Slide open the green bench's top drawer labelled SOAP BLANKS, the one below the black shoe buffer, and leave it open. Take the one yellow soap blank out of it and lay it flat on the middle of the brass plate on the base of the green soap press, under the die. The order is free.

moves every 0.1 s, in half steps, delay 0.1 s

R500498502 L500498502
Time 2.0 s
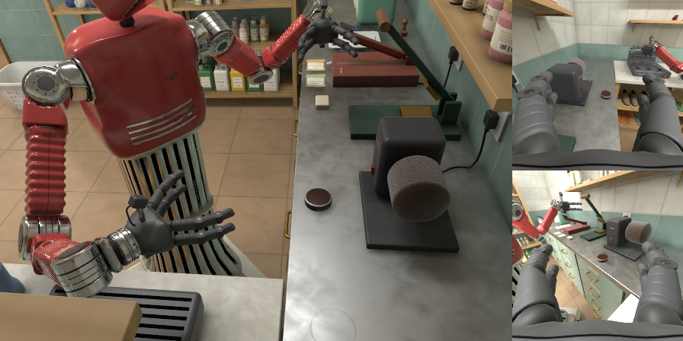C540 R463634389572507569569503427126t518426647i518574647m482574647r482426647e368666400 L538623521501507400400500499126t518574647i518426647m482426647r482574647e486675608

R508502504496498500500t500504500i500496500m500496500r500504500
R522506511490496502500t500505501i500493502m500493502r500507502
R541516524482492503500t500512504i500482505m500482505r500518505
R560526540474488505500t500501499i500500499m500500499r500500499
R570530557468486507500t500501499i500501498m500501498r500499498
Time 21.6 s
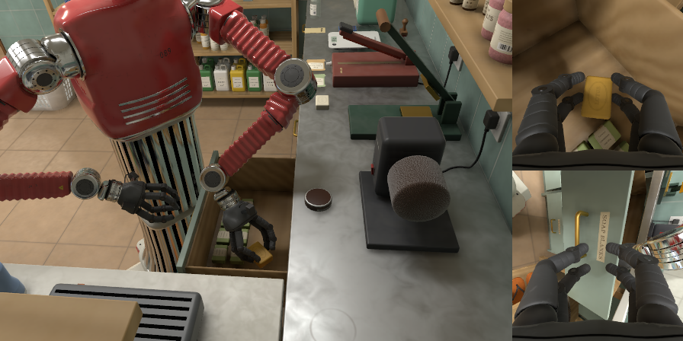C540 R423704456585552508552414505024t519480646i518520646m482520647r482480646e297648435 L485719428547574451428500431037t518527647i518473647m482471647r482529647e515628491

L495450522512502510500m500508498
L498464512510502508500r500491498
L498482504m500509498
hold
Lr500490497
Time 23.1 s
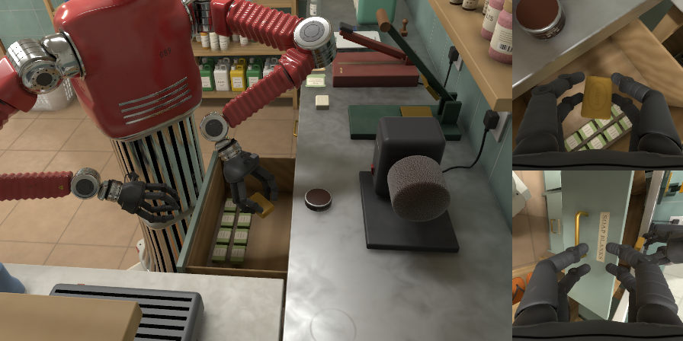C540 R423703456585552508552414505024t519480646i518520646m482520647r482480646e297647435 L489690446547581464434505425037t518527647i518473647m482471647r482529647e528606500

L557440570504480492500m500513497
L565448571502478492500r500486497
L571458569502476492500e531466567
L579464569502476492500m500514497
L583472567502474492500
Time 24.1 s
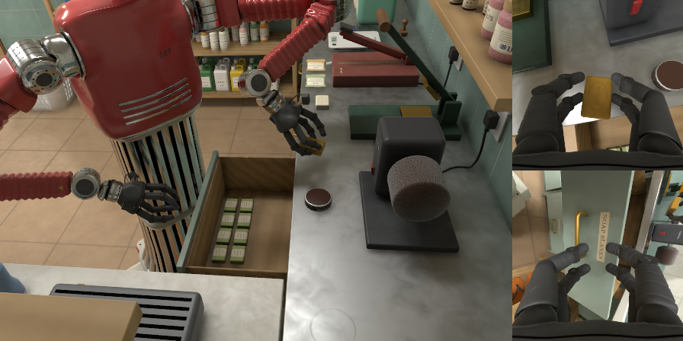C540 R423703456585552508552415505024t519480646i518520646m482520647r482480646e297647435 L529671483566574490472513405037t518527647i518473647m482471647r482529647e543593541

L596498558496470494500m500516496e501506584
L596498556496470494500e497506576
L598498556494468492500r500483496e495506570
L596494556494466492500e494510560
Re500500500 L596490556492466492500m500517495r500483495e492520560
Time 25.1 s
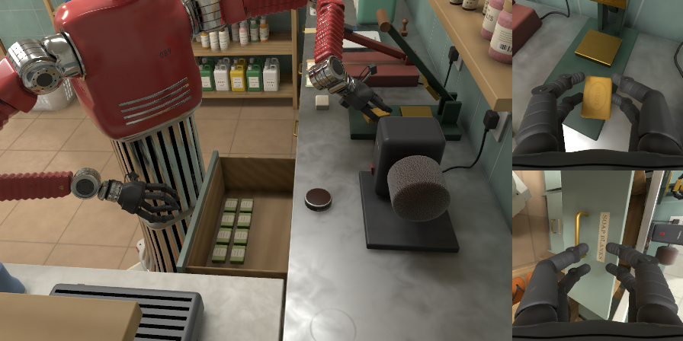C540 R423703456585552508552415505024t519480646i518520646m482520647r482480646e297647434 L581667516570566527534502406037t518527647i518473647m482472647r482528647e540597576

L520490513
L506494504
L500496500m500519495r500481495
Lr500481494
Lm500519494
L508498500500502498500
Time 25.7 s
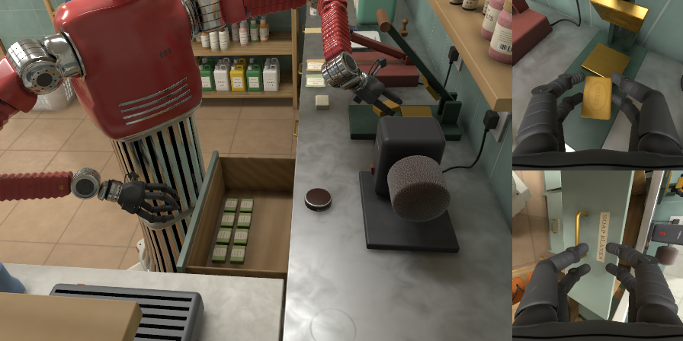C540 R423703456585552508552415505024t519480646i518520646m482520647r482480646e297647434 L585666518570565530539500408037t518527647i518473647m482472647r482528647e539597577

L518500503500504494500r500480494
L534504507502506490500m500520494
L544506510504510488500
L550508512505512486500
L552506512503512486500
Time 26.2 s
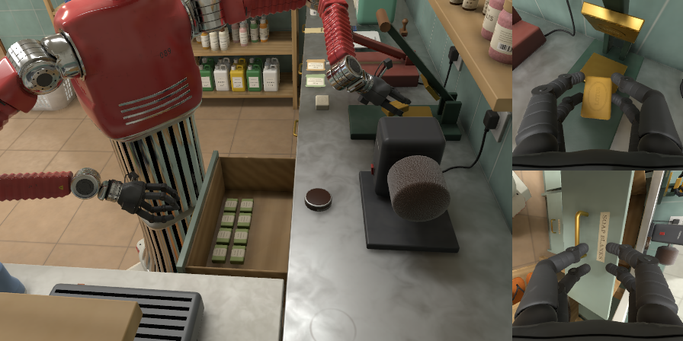C540 R423703456585552508552415505024t519480646i518520646m482520647r482480646e297648434 L594667520577558526532500405037t518527647i518473647m482472647r482528647e539599578

L552506512503512486500r500479494
L552508510505512486500m500521494
L550510510505510486500r500479493
L546512510503510486500
L530512507500508490500
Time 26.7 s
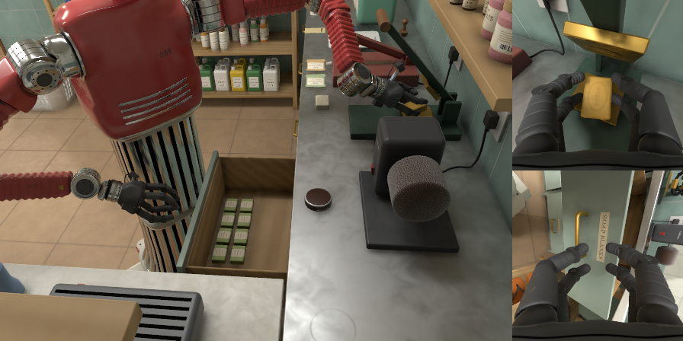C540 R423703456585552508552415505024t519480646i518520646m482520647r482480646e297648434 L607670522585548521524500403037t518527647i518473647m482472647r482528647e539601579

L516512505500504494500
L506512500m500522493r500478493
L502512500
L500508500
hold
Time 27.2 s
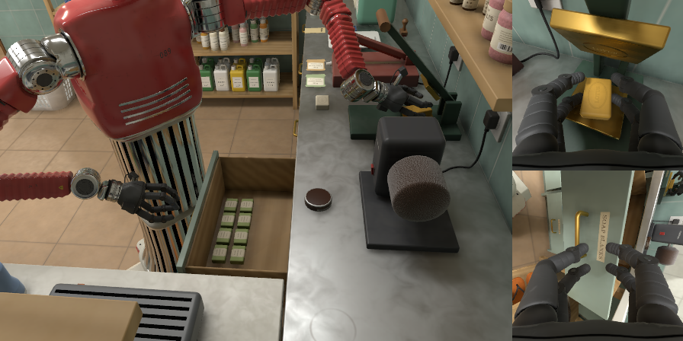C540 R423704456585552508552415505024t519480646i518520646m482520647r482480646e297647434 L611674523588544519521499402037t518527647i518473647m482472647r482528647e539602578

Lm500523493
hold
Lt500502500i500498500m500522493r500479493
Lt500505500i500494500m500518494r500483494
Lt500508500i500491500m500513495r500487495
Lt500510500i500490500m500508496r500492496
Lm500506497r500494497
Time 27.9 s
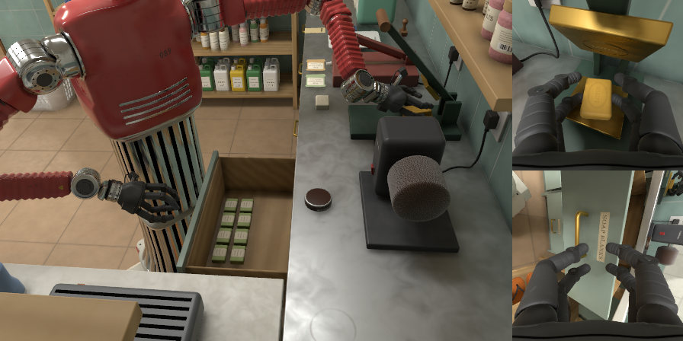C540 R423704456585552508552415505024t519480646i518520646m482520647r482480646e297648434 L610674523588545519521499402054t518535647i518465647m482471645r482529645e539602578

Lm500505498r500495498
Lm500503499r500497499
Lm500501500r500499500
Lm500499500r500501500
Lm500498501r500502501
Lm500496501r500503501
Lm500494501r500505501
Lm500493501r500506501
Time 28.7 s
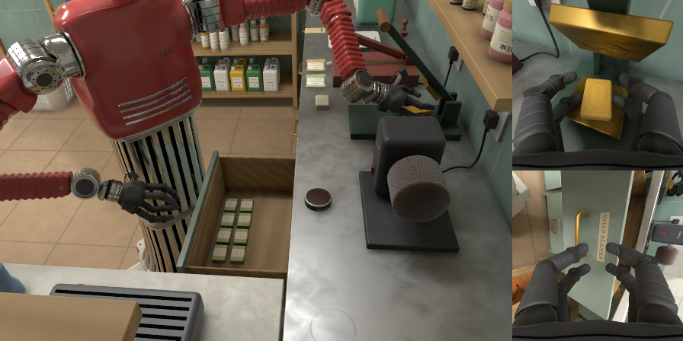C540 R423703456585552508552415505024t519480646i518520646m482520647r482480646e297648434 L610674523588544519521499402061t518539647i518462647m482468646r482532646e539602578

Lr500506501
L498498500
L488494500500500504500r500502500
L474488495498500508500m500499500
L450478490495498516500
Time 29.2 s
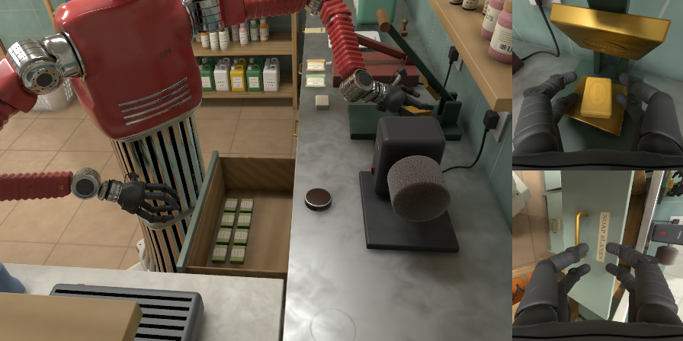C540 R423704456585552508552415505024t519480646i518520646m482520647r482480646e297648434 L609673523587546519521500402061t518539647i518462647m482462647r482539647e539602578

L432470487495496524500
L421464485495496528500
L417460485493494530500
L419460485493494530500
L425462485495496528500
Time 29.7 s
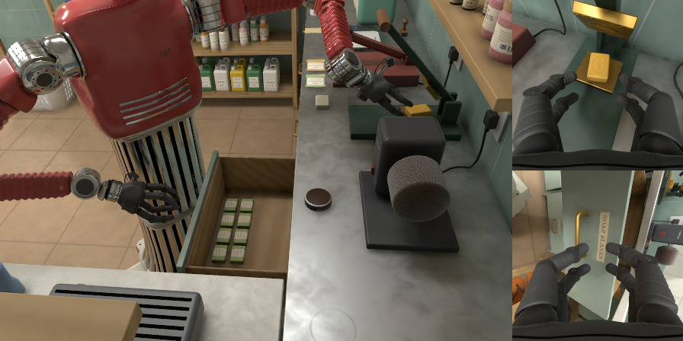C540 R423703456585552508552415505024t519480646i518520646m482520647r482480646e297648434 L590666519574565518525499403061t518539647i518462647m482461647r482539647e537600584

L442472488495498520500
L466484493497498514500
L484492497
hold
hold
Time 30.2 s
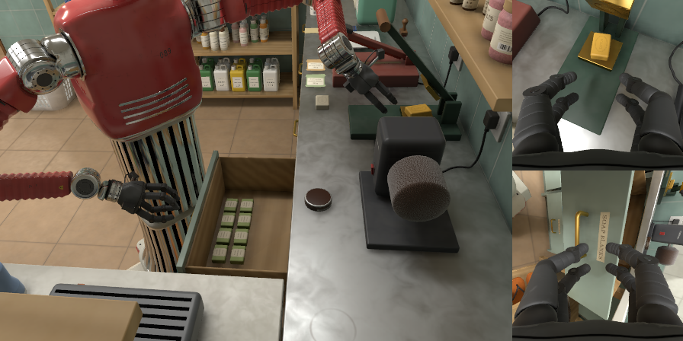C540 R423704456585552508552415505024t519480646i518520646m482520647r482480646e297648434 L579661516564575517526500404061t518539647i518462647m482461647r482539647e536598586

hold
hold
hold
hold
hold
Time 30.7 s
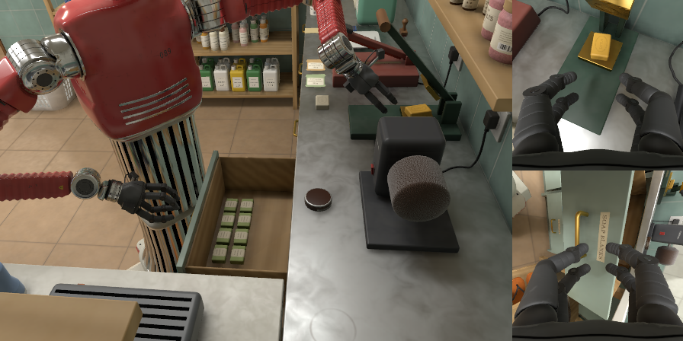C540 R423703456585552508552415505024t519480646i518520646m482520647r482480646e297648434 L579661516564575517527500404061t518539647i518462647m482461647r482539647e536598586

hold
hold
hold
hold
hold
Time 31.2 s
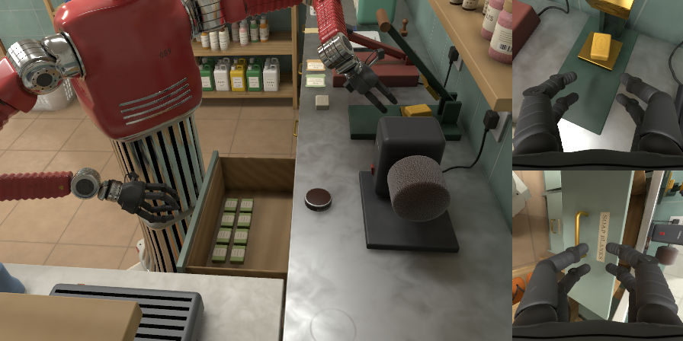C540 R423703456585552508552415505024t519480646i518520646m482520647r482480646e297648434 L579661516564575517527500404061t518539647i518462647m482461647r482539647e536598586

done
